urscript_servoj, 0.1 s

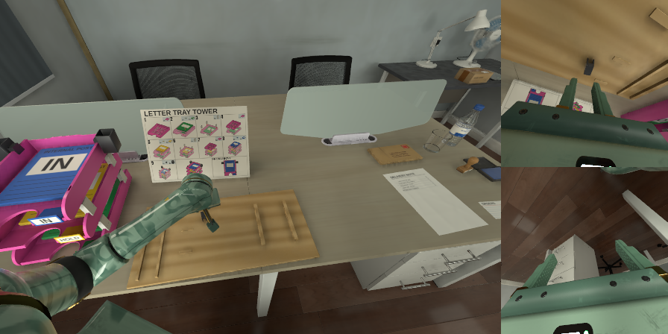R joints -45 -3 19 122 39 -59 -8, 169 -326 725, 41 0 -91, -2 100 -1, 110. L joints 16 32 -26 109 47 -114 106, 452 317 832, 33 28 -90, -64 77 0, 28. Torso joints 365. Base. Head 20 44. Camera 133 28 1405, 68 25 -69, 34 -94 0
servoj([-0.7850, -0.0482, 0.3311, 2.1310, 0.6799, -1.0234, -0.1459]) # right
rq_move(0) # right
servoj([0.2825, 0.5639, -0.4517, 1.8984, 0.8273, -1.9858, 1.8505]) # left
rq_move(189) # left
set_torso([0.365])
set_base([0.000, 0.000, 0.0000])
set_head([0.3487, 0.7673])

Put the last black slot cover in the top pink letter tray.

servoj([0.2785, 0.6029, -0.4764, 1.8337, 0.7843, -1.8256, 1.7535]) # left
set_base([0.000, 0.000, 0.0002])
set_head([0.3475, 0.7691])
